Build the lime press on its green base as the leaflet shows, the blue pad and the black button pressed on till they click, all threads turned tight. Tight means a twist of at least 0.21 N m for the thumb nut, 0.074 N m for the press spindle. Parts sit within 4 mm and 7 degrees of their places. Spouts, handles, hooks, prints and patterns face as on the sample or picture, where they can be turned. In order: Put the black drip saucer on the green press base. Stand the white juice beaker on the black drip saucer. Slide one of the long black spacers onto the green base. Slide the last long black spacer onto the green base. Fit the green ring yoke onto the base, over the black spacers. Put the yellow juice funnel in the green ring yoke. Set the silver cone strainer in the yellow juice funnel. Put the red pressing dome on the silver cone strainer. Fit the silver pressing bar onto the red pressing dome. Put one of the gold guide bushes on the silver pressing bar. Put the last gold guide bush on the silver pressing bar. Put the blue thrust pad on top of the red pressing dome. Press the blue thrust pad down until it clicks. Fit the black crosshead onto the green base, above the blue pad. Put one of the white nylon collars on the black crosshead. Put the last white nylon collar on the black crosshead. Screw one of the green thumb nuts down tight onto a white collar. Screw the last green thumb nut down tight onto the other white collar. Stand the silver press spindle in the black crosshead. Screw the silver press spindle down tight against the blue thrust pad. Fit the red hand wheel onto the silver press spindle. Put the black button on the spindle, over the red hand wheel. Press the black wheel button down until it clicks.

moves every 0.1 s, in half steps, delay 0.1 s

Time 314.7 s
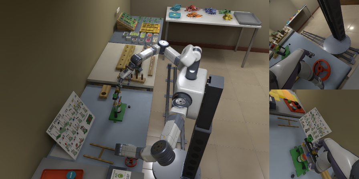C538 R488758592499600500413499450046t515516624i524578625m506577625r490540566l478539559e566711666 L502818468500600500453500412096t515511623i524398625m506395626r490460566l478461559e542725410

R536588533500462498500
R532594534500462500500
R530600534500460500500
R524598531500460500500
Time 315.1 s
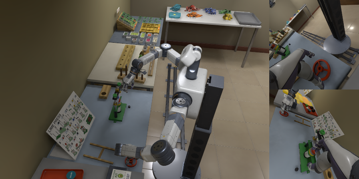C538 R496775598499600499431499428046t515516624i524578625m506577625r490540566l479539560e573721671 L502818468500600500453500412096t515511623i524398625m506395626r490460566l478461559e541724410

R517596528500460500500
R507596525502460500500e497546494
R500594520502460500500e484544486
R492592515502462500500e471550476
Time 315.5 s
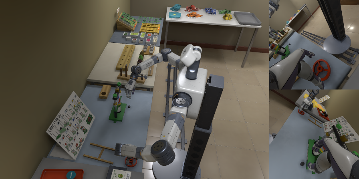C538 R500796605500600499454499411046t515516624i524578625m506577625r490540566l479539560e576733671 L502818468500600500453500412096t515511623i524398625m506395626r490460566l478461559e541724410

R484586512500462500500e464550469
R483574508500466500500
R483558506502474500500
R490532503502486500500
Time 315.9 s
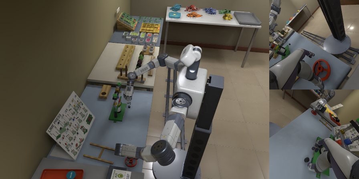C538 R497814607500600499479499402046t515516624i524578625m506577625r490540566l479539560e569742665 L502818468500600500453500412096t515511623i524398625m506395626r490460566l478461559e542724410

hold
hold
hold
hold
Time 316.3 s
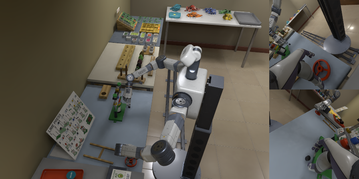C538 R496818607500600500485500401046t515516624i524578625m506577625r490540566l479539560e567745663 L502818468500600500453500412096t515511623i524398625m506395626r490460566l478461559e542724410

R498500500
L500512500
L502530502500502500500
L502540502500504500500
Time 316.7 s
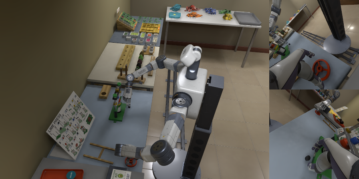C538 R496818607500600500485500401046t515516624i524578625m506577625r490540566l479539560e566745663 L502819468500600500453500412096t515511623i524398625m506395626r490460566l478461559e541725410

L500536502
L500528502
L502524500
L502518500
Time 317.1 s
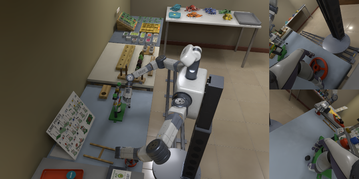C538 R496818608500600500485500401046t515516624i524578625m506577625r490540566l479539560e566745663 L502827468500600500451500413096t515511623i524398625m506395626r490460566l478461559e536726413

hold
hold
L500502498498500500500t500492501i500504500m500506500
Lt500486501i500510500m500512500
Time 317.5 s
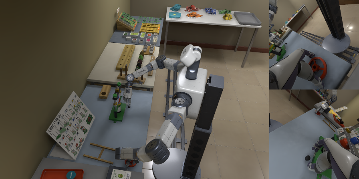C538 R496818608500600500485500401046t515516624i524578625m506577625r490540566l479539560e566745663 L502829468500600501451501413096t515511623i524398625m506396625r490460566l478461559e535726413

hold
Lt500503500m500512500
Lt500502500i500496500m500500501
L498502500t500493502i499500502m500503501r500500498l501500498
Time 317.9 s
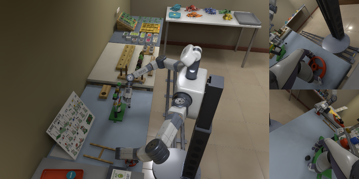C538 R496818608500600500485500401046t515516624i524578625m506577625r490540566l479539560e566745663 L502829468500600500451500413083t515504625i524406625m506406625r490460566l478461559e535726413

Lt501477501i499509501m500511500r500500497
Lt501476500m500512499r500500497l501499497
Lm500513499r500500497
Lm500513499r500500497l501500498
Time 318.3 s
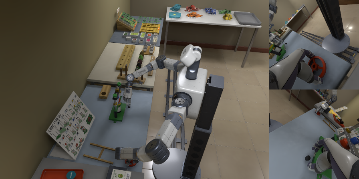C538 R496818608500600500485500401046t515516624i524578625m506577625r490540566l479539560e566745663 L502829468500600500451500413078t515499625i523406626m506406625r490460563l479460557e535726413

Lr500500497l500500498
Lr500500497l500500498
hold
L500500498r500499497l500499498
L500486498
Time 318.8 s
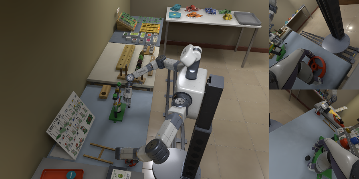C538 R496818608500600500485500401046t515516624i524578625m506577625r490540566l479539560e566745663 L502829468500600500451500413078t515499625i523406626m507406625r490460559l479460554e535726413

L500466500
L500436502t500480501r500499498l500499498
L500410504
L499394510502498500500
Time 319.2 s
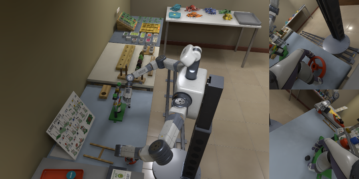C538 R496818607500600500485500401046t515516624i524578625m506577625r490540566l479539560e566745663 L502820468500600500451500413078t515500625i523406626m507407625r490458557l478458551e539725411

L496394520502496498500i500508501r499498499
L488410545504490497500
L479428572506482497500
L474448592511478495500
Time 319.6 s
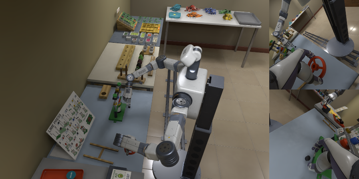C538 R496818607500600500485500401046t515516624i524578625m506577625r490540566l479539560e566745663 L501799475501600502456502410078t515500625i524406626m507407625r490457555l478458551e547723408

L473464599511476495500
L475468604510476497500
L475466602510476499500
L475462602508478499500
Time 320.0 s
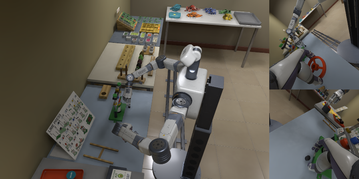C538 R496818608500600500485500401046t515516624i524578625m506577625r490540566l479539560e566745663 L496792493502600508470509405078t515500625i524406626m507407625r489457555l478458551e538723412

Re500502500 L475460602506478499500e441488533
L473456599504480500500
L474452598504480502500
L476450598504480500500
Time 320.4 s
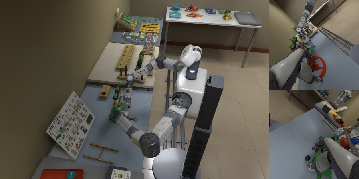C538 R496818608500600500485500401046t515516624i524578625m506577625r490540566l479539560e566745663 L490782517501599513487513402078t515500625i524406626m507407625r489457555l478458551e526721419

L476448598502480500500
L476448596500482500500e438462563
L476446598500482502500e441452567
L478446596500482502500e447452572
